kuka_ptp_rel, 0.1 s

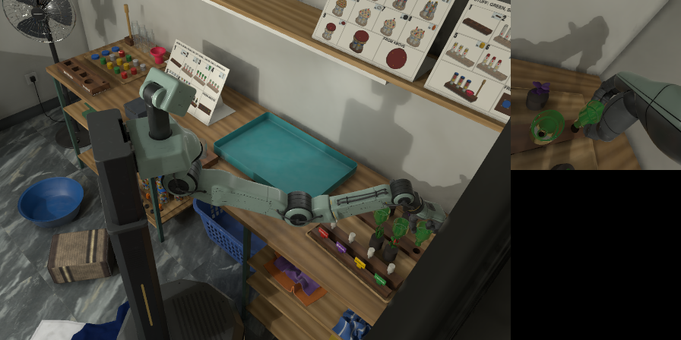R joints 25 66 49 7 -73 -9, 873 -317 149, 10 -3 -99, 96 -26 10, 51, tips 20 20 149, 30 89 149, 8 90 150, -13 51 68. Torso joints 464. Base. Camera -116 -1086 1400, 28 68 -68, 93 -36 3

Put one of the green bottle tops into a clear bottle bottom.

PTP_REL {A1 -0.79, A2 -0.10, A3 3.34, A4 -0.22, A5 -3.04, A6 0.65}
GRIP(36.0)
